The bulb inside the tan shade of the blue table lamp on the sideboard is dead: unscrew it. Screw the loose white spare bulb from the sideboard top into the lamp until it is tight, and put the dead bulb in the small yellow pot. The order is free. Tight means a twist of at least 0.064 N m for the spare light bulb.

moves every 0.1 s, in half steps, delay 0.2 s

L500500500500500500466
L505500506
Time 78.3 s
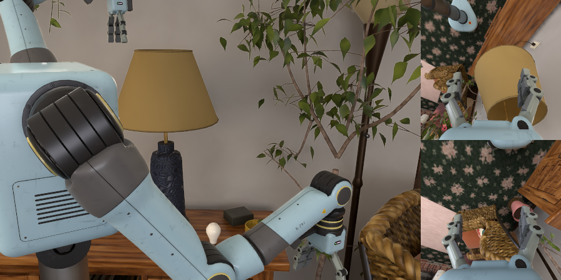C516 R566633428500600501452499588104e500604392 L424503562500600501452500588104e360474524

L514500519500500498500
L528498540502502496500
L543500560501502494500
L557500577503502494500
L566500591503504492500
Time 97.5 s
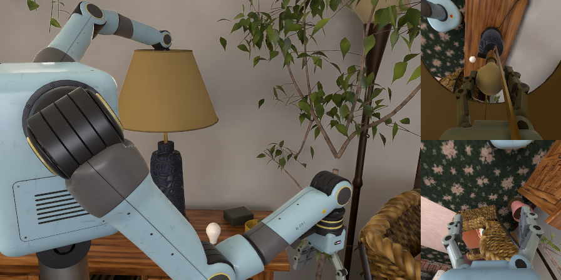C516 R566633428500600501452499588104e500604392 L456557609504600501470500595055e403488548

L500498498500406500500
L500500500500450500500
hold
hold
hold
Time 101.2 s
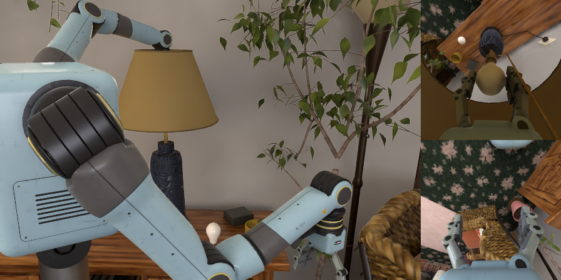C516 R566633428500600501452499588104e500604392 L455557609503600504425500566064e403487547

L500500500500604500500
L500498500500568500500
L500498498500528500500
hold
hold
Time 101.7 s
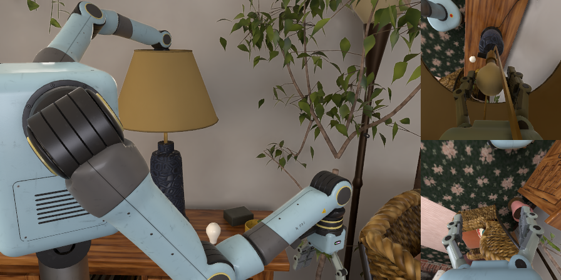C516 R566633428500600501452499588104e500604392 L455557609504600500489500599064e403488548

hold
L500498500500500500489
hold
hold
hold
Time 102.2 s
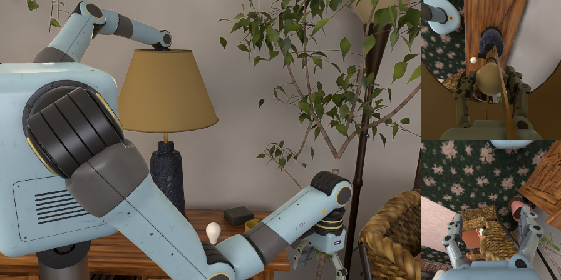C516 R566633428500600501452499588104e500604392 L456557609504600500489500599056e404488548

L498500498500476500500
L498500498500432500500
L500500498500396500500
L500500498500384502500
L498500498500408502500
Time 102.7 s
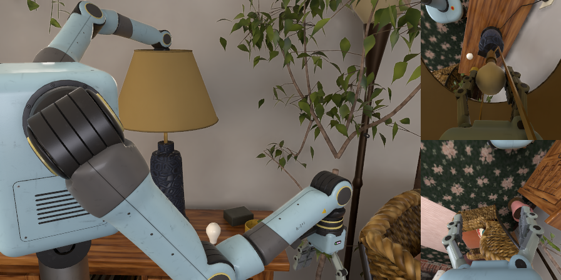C516 R566633428500600501452499588104e500604392 L456557609504600502451500587055e403487547

L498500498500450500500
hold
hold
hold
L500500498500506500510
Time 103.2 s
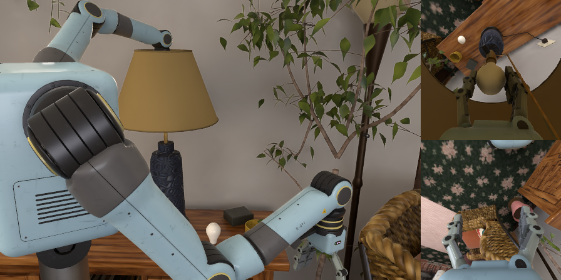C516 R566633428500600501452499588104e500604392 L456557609503600503420501560055e403487547

L500500498500518500508
L500500498500552500500
L498498500500586500500
L498498500500606500500
L500498500500604500500
L500498498500568498500
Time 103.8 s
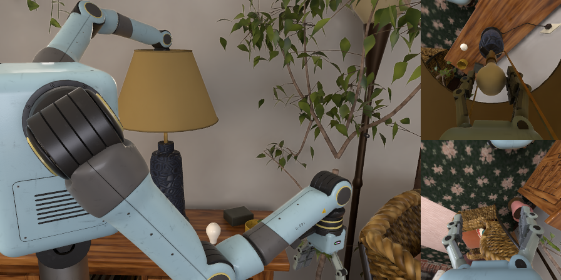C516 R566633428500600501452499588104e500604392 L455557609504600502451500587064e403487547

L500498498500528498500
hold
hold
L500500500500500502489
hold
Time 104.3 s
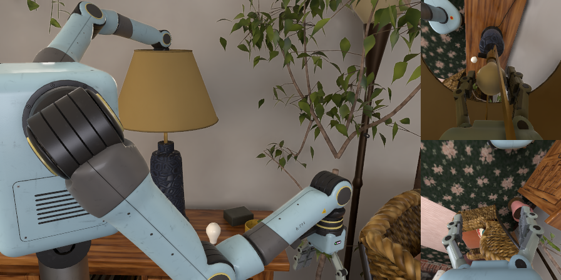C516 R566633428500600501452499588104e500604392 L455557609505600500489501599064e403488548

hold
hold
L498500498500492500500
L500498498502454500500
L500498498502412500500
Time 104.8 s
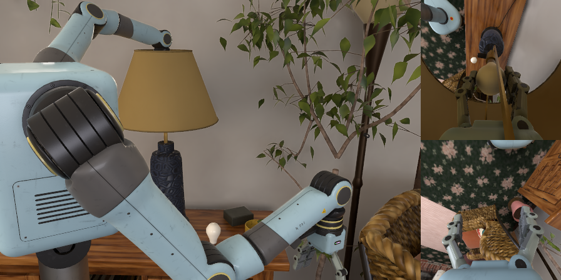C516 R566633428500600501452499588104e500604392 L456557609504600500489500599055e404488548

L500498498500388500500
L498498498500390500500
L498498498500428502500
L498500498500470502500
hold
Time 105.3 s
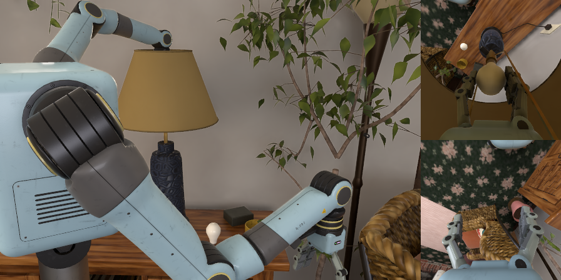C516 R566633428500600501452499588104e500604392 L456557609503600503423501564055e403487547

hold
L498500498502506500510
L498500498502518500508
L500498500500552500500
L500498500500586500500
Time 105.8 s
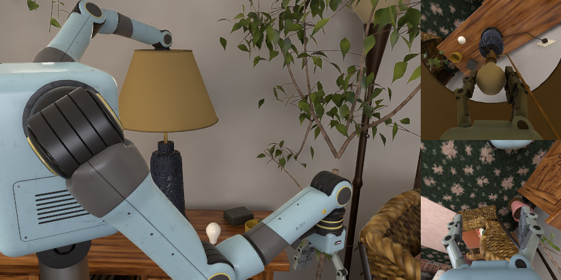C516 R566633428500600501452499588104e500604392 L455557609503600503421500562063e402487547

L500498500500606500500
L500500500500602500500
L498498498500568500500
L500498498
hold
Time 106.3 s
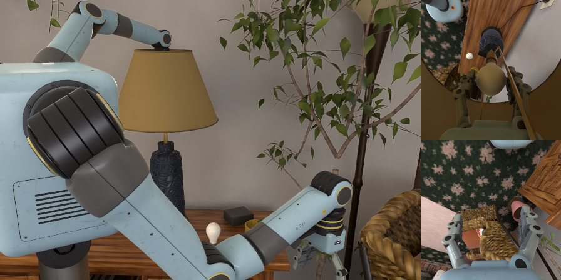C516 R566633428500600501452499588104e500604392 L456557609504600501484500599064e404488548

L500500500500500500500
hold
hold
L498498498500500500489
hold
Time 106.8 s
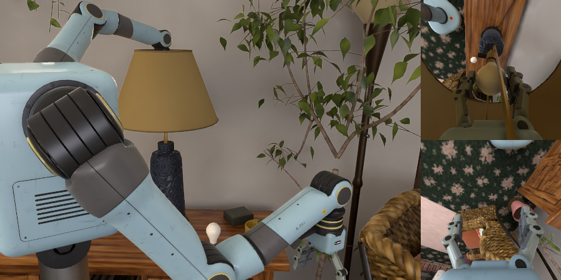C516 R566633428500600501452499588104e500604392 L456557609504600500489500599064e404488548

hold
hold
hold
hold
L500498498500476500500
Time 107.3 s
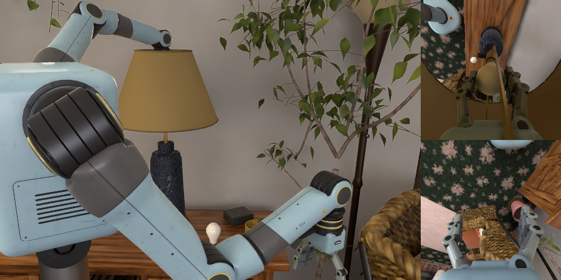C516 R566633428500600501452499588104e500604392 L455557609504600500489500599056e403488548

L500498498500432500500
L500498498500396500500
L500498498500384502500
L500498498500408502500
L500498498500450500500
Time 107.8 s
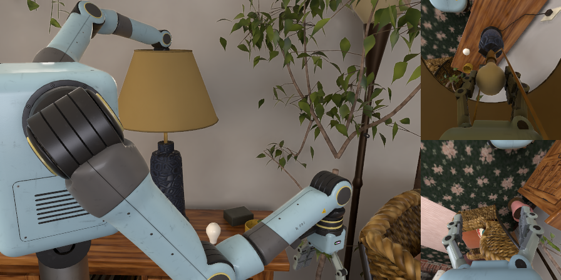C516 R566633428500600501452499588104e500604392 L455557609504600503435500576056e403487547

hold
hold
hold
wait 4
L502498498500506500510
L502498498500516500508
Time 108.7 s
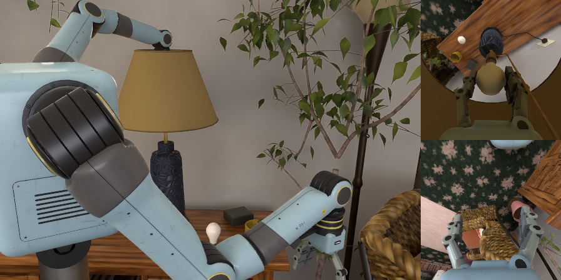C516 R566633428500600501452499588104e500604392 L455557609503600503420500560056e403487547

L500500498500550500500
L498500500500586500500
L498500500500608500500
L500498500500604500500
L500498498500568498500
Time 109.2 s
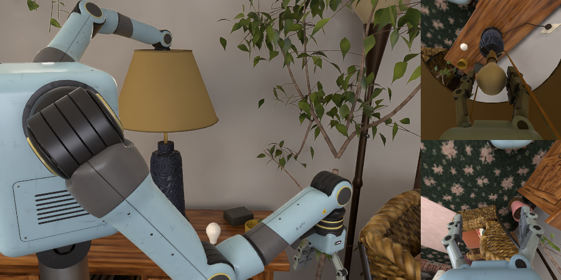C516 R566633428500600501452499588104e500604392 L456557609504600502451500587064e404487547

hold
L498500498500504500500
hold
hold
hold
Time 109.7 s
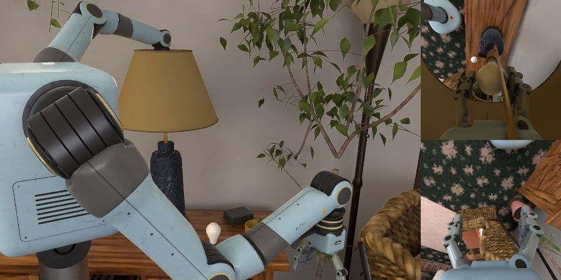C516 R566633428500600501452499588104e500604392 L456557609504600500489500599064e404488548

L500498498500500500488
hold
hold
L498500498
L498500496500492500500
L498500496500454500500
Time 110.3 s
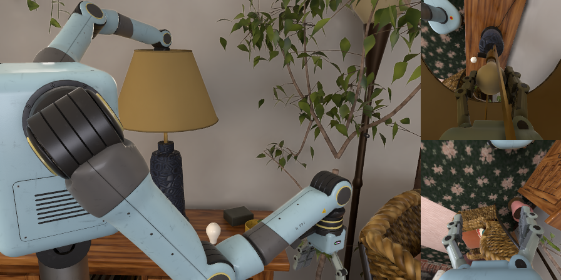C516 R566633429500600501452499588104e500604392 L456557609504600500489500599055e404487548

L498500498500412500500
L498500498500388502500
L498500496500390502500
L498500496500428502500
L498500496500468502500
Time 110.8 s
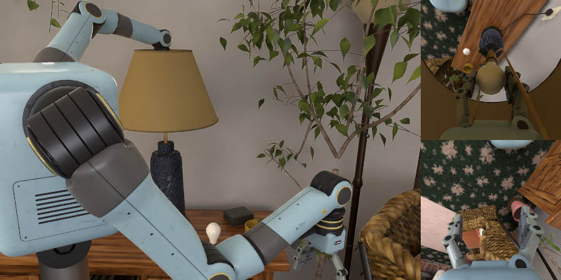C516 R566633428500600501452499588104e500604392 L456557609504600503435500576055e403487547

hold
hold
L498498496500506500510
L498496496500518500508
L498494498500552500500
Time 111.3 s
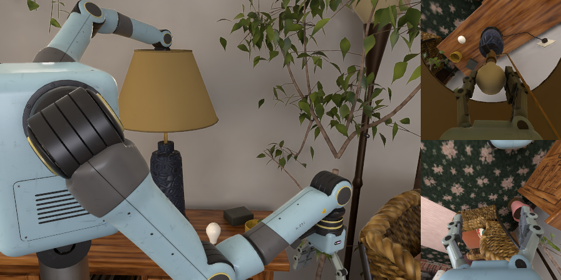C516 R566633428500600501452499588104e500604392 L456556609503600503420500560055e403487547

L500496500500586500500
L500500500500606500500
L500500500500602500500
L500498500500568500500
L500498498
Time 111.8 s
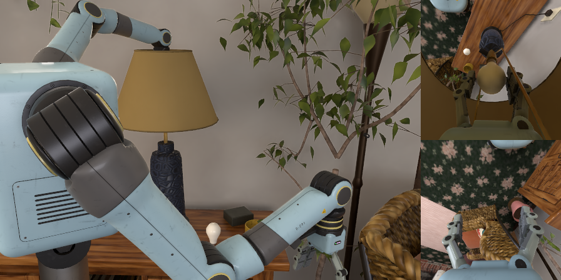C516 R566633428500600501452499588104e500604392 L455556609504600501469500595064e403487547

hold
hold
hold
hold
L498498500500500500489
hold
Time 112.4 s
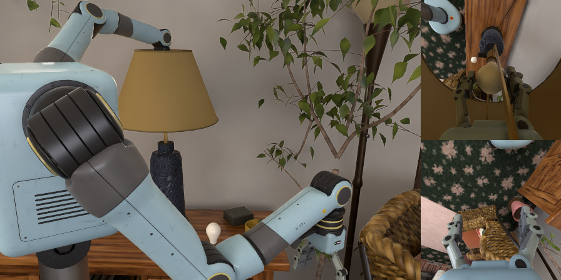C516 R566633428500600501452499588104e500604392 L456556609504600500489500599064e404487547

hold
hold
L500500496500494500500
L500498498500456500500
L500496498500412500500
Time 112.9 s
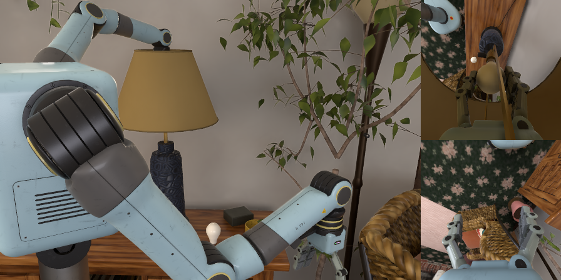C516 R566633428500600501452499588104e500604392 L455556609504600500488500599055e404487547

L500494498500386502500
L500494498500390502500
L500494498502428502500
L500494498502470500500
hold
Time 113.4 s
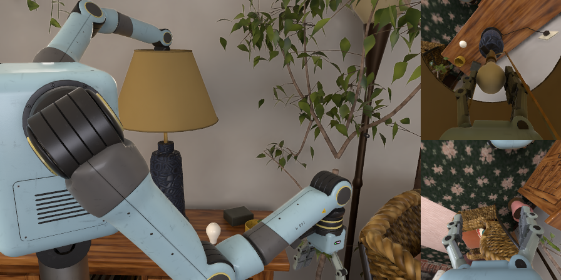C516 R566633428500600501452499588104e500604392 L455556609503600503421500562055e403487547

hold
L500498498500506500510
L500500498500518500508
L500500498500552500500
L498502498502586500500
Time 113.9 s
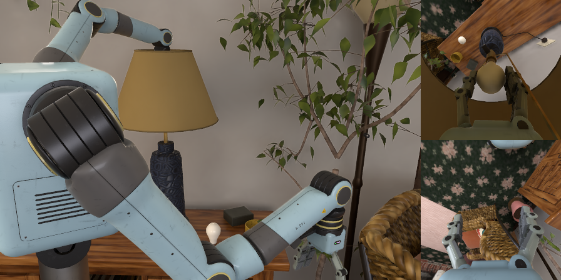C516 R566633428500600501452499588104e500603392 L456556609503600503423501564064e403487547

L498500500500606500500
L498500498500604500500
L500498498500568500500
L500500498500528498500
hold
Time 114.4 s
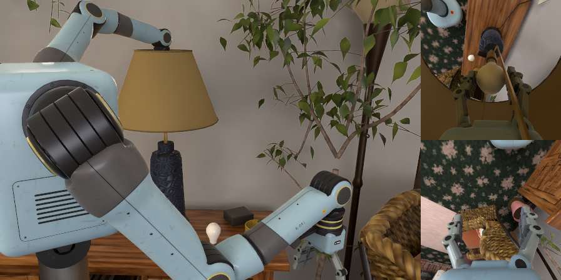C516 R566633428500600501452499588104e500604392 L455556609504600501487500599064e403487547

hold
hold
hold
L500498498500500502489
hold
L500498500500500500500
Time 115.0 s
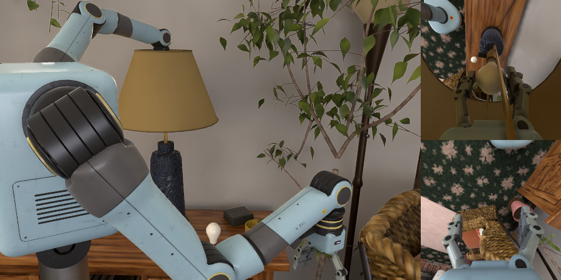C516 R566633428500600501452499588104e500604392 L455556609505600500489500599064e403487547

hold
L500498496500492500500
L500498496500454500500
L500496496500412500500
L500494498500388500500
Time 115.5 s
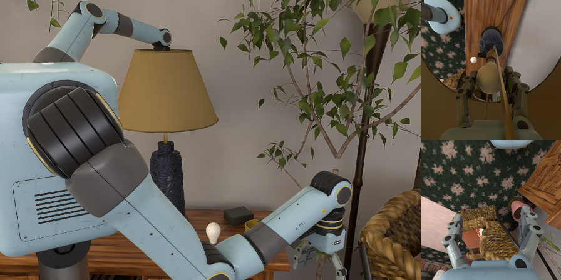C516 R566633428500600501452499588104e500604392 L455556609504600501485500599055e403487547

L500492498500390500500
L500494498500428502500
L500498498500470502500
L500500500500494500500
hold
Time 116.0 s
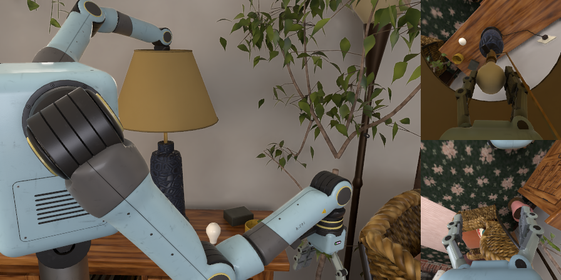C516 R566633428500600501452499588104e500604392 L456555609502600503420500560055e404486547

hold
hold
L498496500498506500494
L498492500498510500500
L498488504496518502500
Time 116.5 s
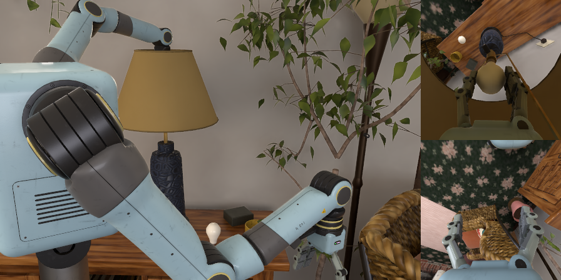C516 R566633428500600501452499588104e500604392 L456555609503600503420500560055e404486547

L499482506494522503500
L499474508492524505500
L501464512494522505500
L503446516498514502500
L505426516
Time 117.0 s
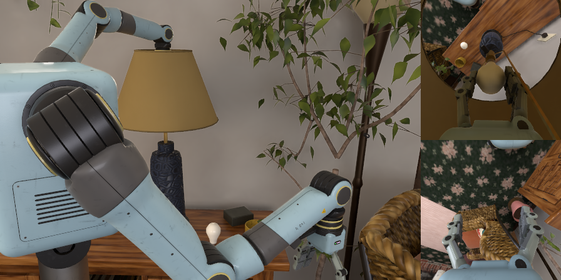C516 R566633428500600501452499588104e500604392 L455551610501600498431502572055e410488547

L503408506504502500500
L500398496
L497390486504502500500
L496386482504502496500
L496386478509500487500
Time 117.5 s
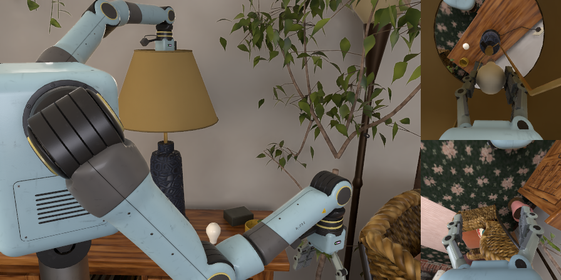C516 R566633428500600501452499588104e500604392 L456530612500600499435501576055e417485544

L496390474516500477500
L491396465521500470500
L484400455523500468500
L479408440525500470500
L474420426526498474500
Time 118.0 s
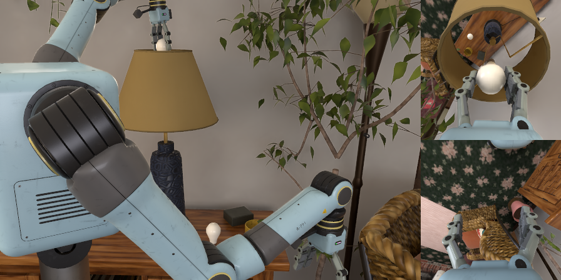C516 R566633428500600501452499588104e500603392 L455503605516598512435502576055e401471534

L468444408522496480500
L461464397519494482500
L458486391515496487500
L458502391511500487500
L462514391509508489500
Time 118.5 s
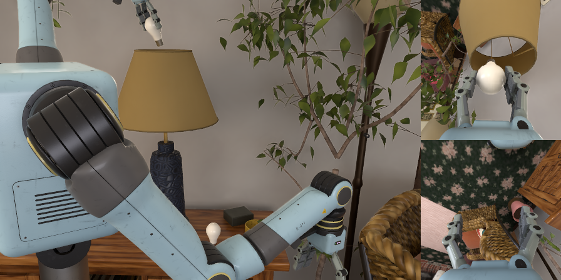C516 R566633428500600501452499588104e500603392 L447488585534588533433499574055e366468520

L468522390509514489500
L470526388511520491500
L472532388513524491500
L478538389513528491500
L489546397513530491500
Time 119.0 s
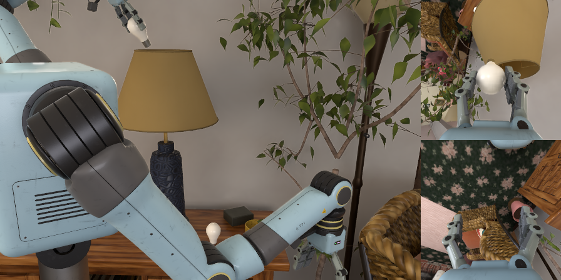C516 R566633428500600501452499588104e500603392 L438492557546580539439496579055e341486517

L520558428513530491500
L551566461513528493500
L573560486511524491500
L578546493509518489500
L578538493507514487500e625598600
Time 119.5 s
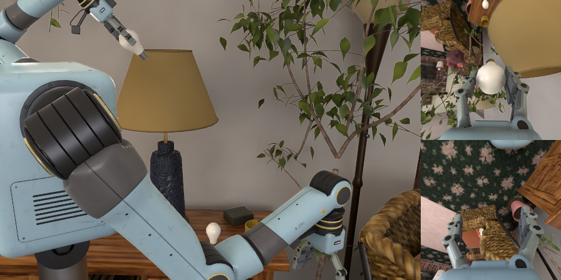C516 R566633428500600501452499588104e500604392 L442505539562569537459489591055e346513538

L582538493505512488500e646608592
L594542496503514486500e663616574
L602548501501512488500e650612543
L600552495497512488500e644614520
L595552486493508487500e636618498
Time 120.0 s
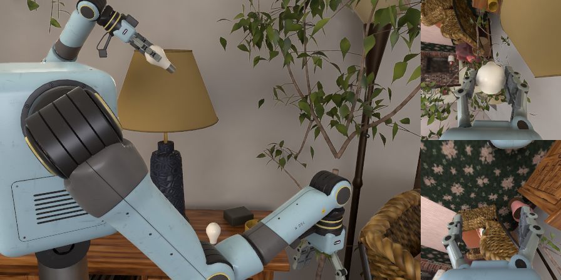C516 R566633428500600501452500588104e500604392 L464516538574560531470489595055e380539558

L590556478491506485500e634624474
L588558470487502485500e634630452
L584564469483498487500
L578572471481496490500
L571582480484492495500
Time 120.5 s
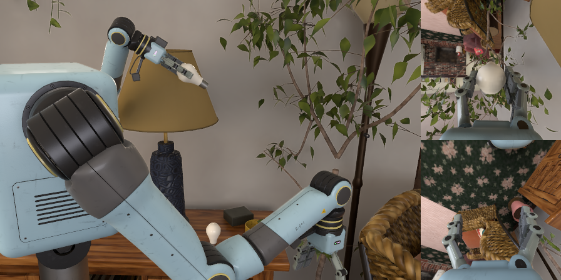C516 R566633428500600501452500588104e500604392 L488529534583552522475500597055e414570550

L558590501488490501500
L550596518493488509500
L541600531497488514500
L535604533500488518500
L527610530500490520500
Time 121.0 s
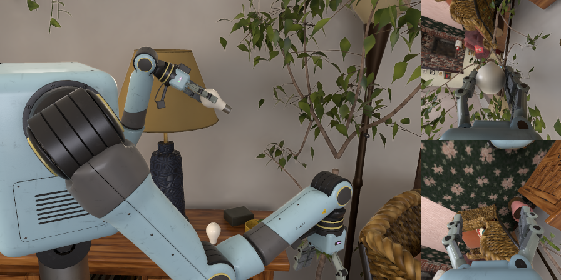C516 R566633428500600501452499588104e500604392 L504550533582553522468511594055e428595526

L520612522502492522500
L512614517504492524500
L507614511504492524500
L505606508502494524500
L503592506502496522500
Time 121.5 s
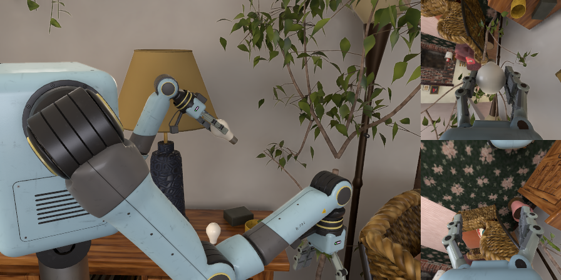C516 R566633428500600501452499588104e500604392 L510577539570566528459504591055e428607507

L501568506503498516500
L498544504503498510500
L498520502
hold
hold
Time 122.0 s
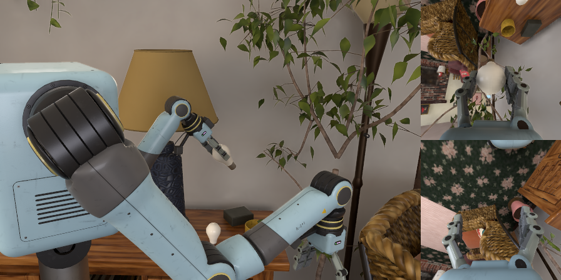C516 R566633428500600501452499588104e500604392 L511595540559574531456497590055e427610498

hold
hold
hold
L498500500
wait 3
R500500500
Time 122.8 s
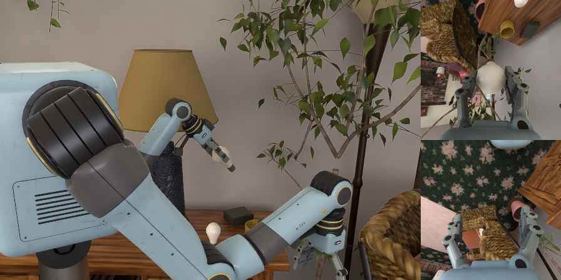C516 R566633428500600501452499588104e500604392 L511595540559574532456497590055e427610498

R500506500e500506500 L500504500e502506502
R500516500e500516500 L500514500e502516502
R500528500e500530500 L500528500e500528502
R500538500e500540500 L498538500e500538502
R500548500e498546498 L498548500e498546500
R498556500e496550498 L498556498e496550496
R498554498e498550498 L500554498e496548496
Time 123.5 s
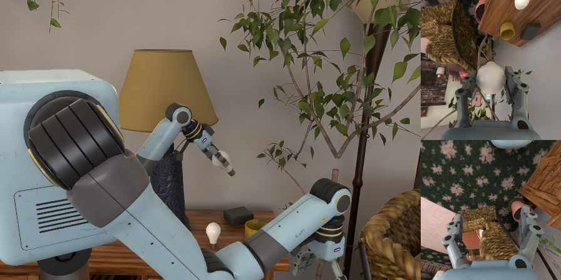C516 R566640428500600501452499588104e500611392 L511602540559574531456497590055e427618499

R500552498e498548498 L500550498e498548498
R500546500e500546498 L500546500e500544500
R500542500e500544500 L500544500e502544502
R500542500e500546500 L498542500e502544502
R500544500e500546500 L498544500e502546502
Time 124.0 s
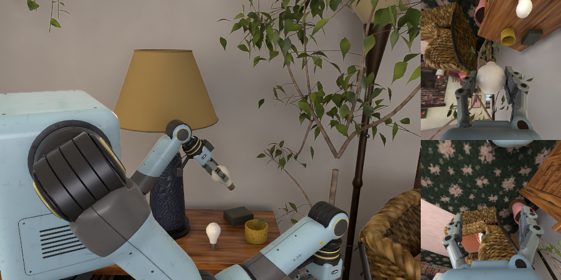C516 R566653428500600501452499588104e500623391 L511615540559574531456497590055e426630498

R500548500e498548500 L498546498e500546502
R498548500e498548500 L500546498e502546500
R498548500e498548500 L500546500e502546500
R498546498e500548500 L500544500e502546502
R500546498e500546500 L498542500e502546504
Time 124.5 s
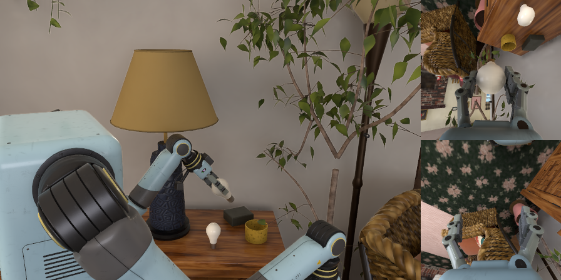C516 R566665428500600501452499588104e500635391 L511627540559574531456497590055e426642498

R500548498e500546500 L498544500e502546502
R498550500e500546500 L500544500e502546502
R498550500500500502500e500546500 L500546500e502546500
R498548500e500546500 L500542498e502544502
R498546498e500546500 L500542498e502544502
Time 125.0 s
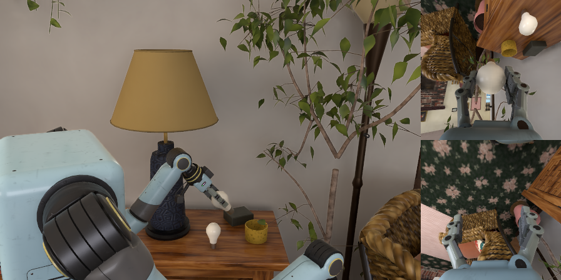C516 R566678428500600501452499588104e500647391 L511638540559574532456497590055e426654498

R498540498498500500500e500546502 L500536498e506542503
R498532498e502542502 L498528500e509538507
R500518500e502526502 L498514500e509524507
hold
hold
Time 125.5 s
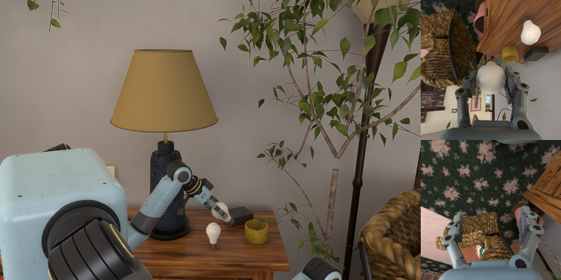C516 R566688428499600500452500588104e500657392 L511647540559574532456497590055e428664499

hold
hold
L500502500
hold
L505502508
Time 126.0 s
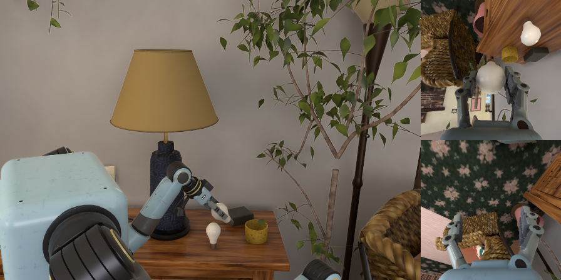C516 R566688428499600500452500588104e500657392 L511648540559574532456497590055e428663499

L514504519498498500500
L528508540498494502500
L539512557498492502500
L549514574498490500500
L555516584498488500500
